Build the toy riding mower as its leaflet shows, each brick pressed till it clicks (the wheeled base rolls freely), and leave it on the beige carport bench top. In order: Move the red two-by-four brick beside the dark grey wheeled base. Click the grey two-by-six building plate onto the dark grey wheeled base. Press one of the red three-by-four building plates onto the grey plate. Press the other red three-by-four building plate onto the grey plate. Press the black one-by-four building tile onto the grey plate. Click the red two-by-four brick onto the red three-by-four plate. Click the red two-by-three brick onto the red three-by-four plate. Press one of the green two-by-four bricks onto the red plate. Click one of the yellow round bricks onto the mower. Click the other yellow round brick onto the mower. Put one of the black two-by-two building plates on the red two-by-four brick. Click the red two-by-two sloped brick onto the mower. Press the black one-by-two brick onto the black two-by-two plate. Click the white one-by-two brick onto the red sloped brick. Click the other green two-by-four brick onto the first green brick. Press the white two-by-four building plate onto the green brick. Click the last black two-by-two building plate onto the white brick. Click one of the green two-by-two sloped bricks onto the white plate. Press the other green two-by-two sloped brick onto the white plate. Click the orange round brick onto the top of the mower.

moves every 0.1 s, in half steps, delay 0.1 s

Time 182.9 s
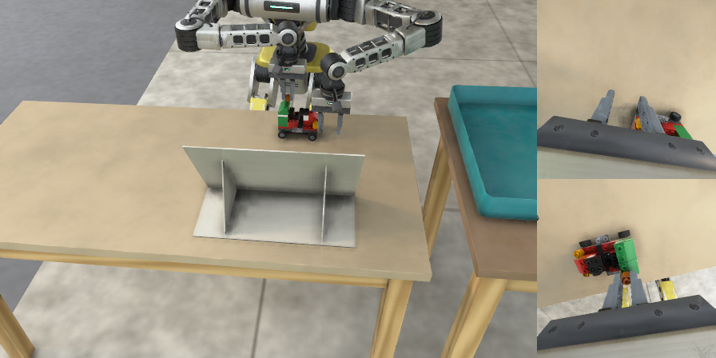C540 R510708597500600500401500516014e438654602 L540715559500600500401500517041e606646585

hold
R500504500
R500500500502500499514
R500500500500500500512
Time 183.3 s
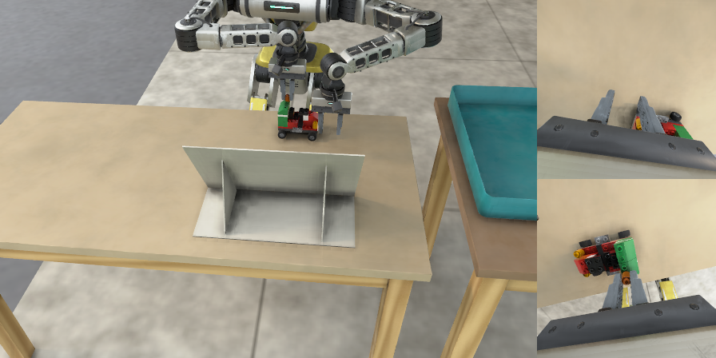C540 R509707597500600500401500516014e437654602 L540715559500600500401500517041e606646585

hold
hold
R500494500 L500494500
R500460500 L500462500
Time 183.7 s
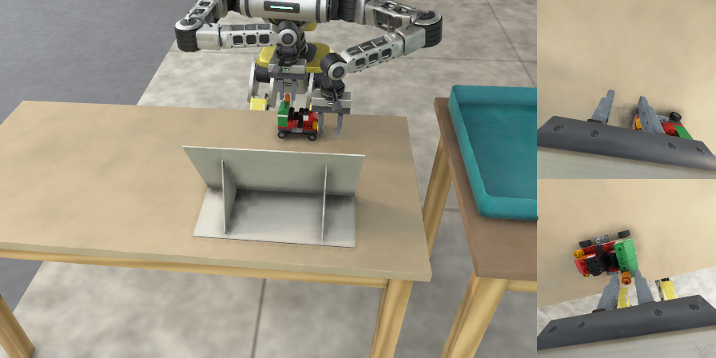C540 R509707597500600500401500516026e437653602 L540715559500600500401500517041e606646585

R500424500 L500432500
R500408500 L500448500
R500416500
R500448500 L500500500
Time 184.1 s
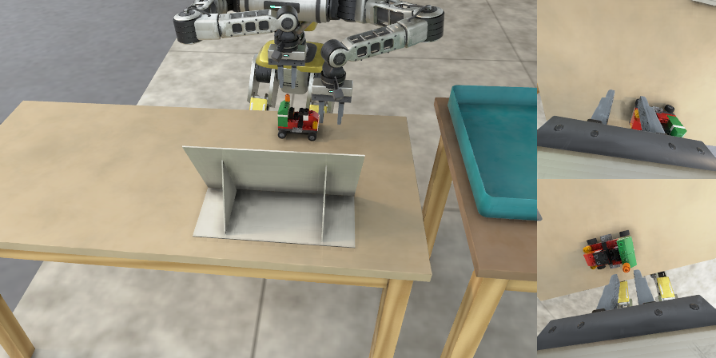C540 R509694597500600499401500516026e438646602 L540705559500600500401500517041e607643586

hold
hold
hold
hold
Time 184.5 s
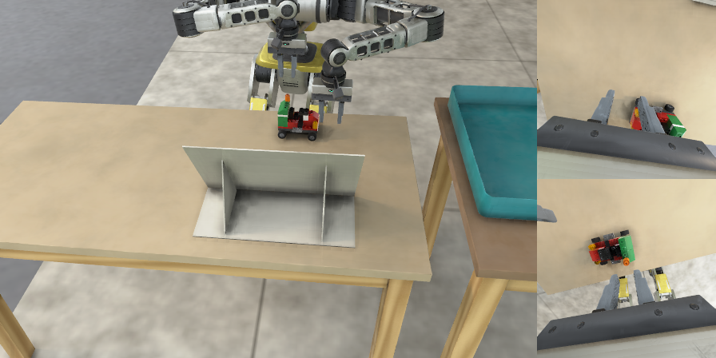C540 R509687597500600500401500516026e438643602 L540705559500600500401500517041e607643586

hold
hold
hold
hold
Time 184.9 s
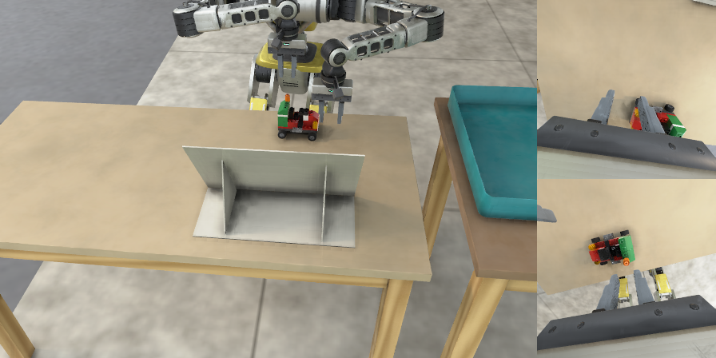C540 R509687597500600500401500516026e438643602 L540705559500600500401500517041e607643586

hold
hold
hold
hold
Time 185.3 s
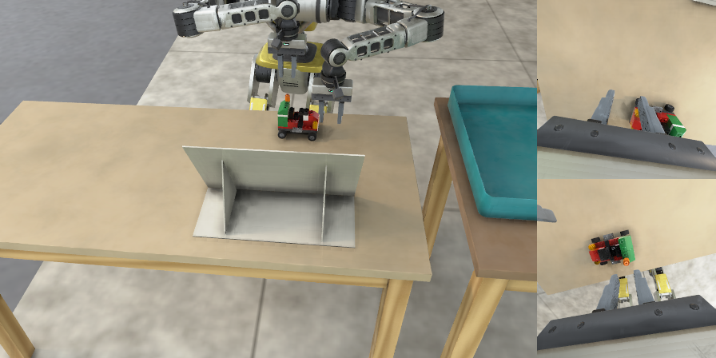C540 R509687597500600500401500516026e438643602 L540705559500600500401500517041e607643586

done
